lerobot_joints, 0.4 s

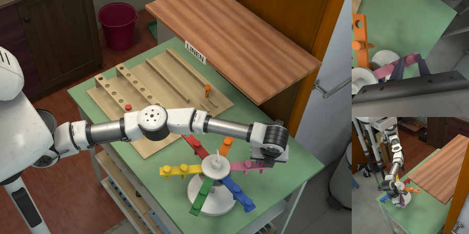R joints 25 102 97 33 95 99 80, 818 -417 195, 23 21 -95, 70 -71 2, 33. Torso joints 633. Camera 84 -879 1411, 39 50 -77, 80 -61 1
{"j1.pos": 24.8, "j2.pos": 101.9, "j3.pos": 97.5, "j4.pos": 32.9, "j5.pos": 95.1, "j6.pos": 98.6, "j7.pos": 79.8, "grip.pos": 30, "t1.pos": 632.6}

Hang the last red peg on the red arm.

{"j1.pos": 17.5, "j2.pos": 105.9, "j3.pos": 95.5, "j4.pos": 46.2, "j5.pos": 92.6, "j6.pos": 103.6, "j7.pos": 74.5, "grip.pos": 35, "t1.pos": 632.6}
